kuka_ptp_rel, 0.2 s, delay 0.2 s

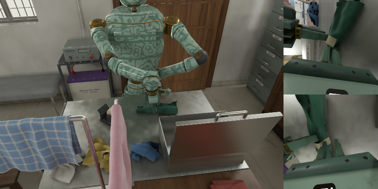R joints 79 -13 -75 43 102 -104 -3, 534 95 45, -7 9 -99, 100 0 -7, 24. L joints 78 31 -120 121 27 -111 61, 482 123 34, 89 0 -46, -46 1 -89, 8. Torso joints 291. Base. Camera 1381 25 769, -81 0 -59, 3 100 -3

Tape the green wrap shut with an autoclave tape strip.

R: GRIP(24.5)
L: PTP_REL {A1 0.03, A2 -0.02, A3 -0.06, A4 -0.13, A5 -0.08, A6 0.20, A7 -0.04}
L: GRIP(22.9)
